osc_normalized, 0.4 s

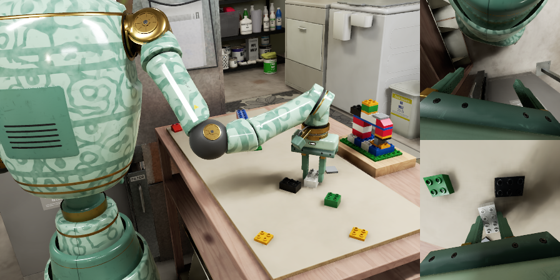R 25 -644 782, 1 0 -100, 42 91 1, 30. L 244 32 661, 0 0 -100, 0 100 0, 110. Base. Camera -903 -473 1321, 91 10 -41, 7 -99 -8

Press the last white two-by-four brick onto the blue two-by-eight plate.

[0.316, 0.161, 0.202, -0.007, 0.001, 0.159, 0.63, 0.000, 0.000, 0.000, 0.000, 0.000, 0.000, -1.00, 0.000, 0.000, 0.000]
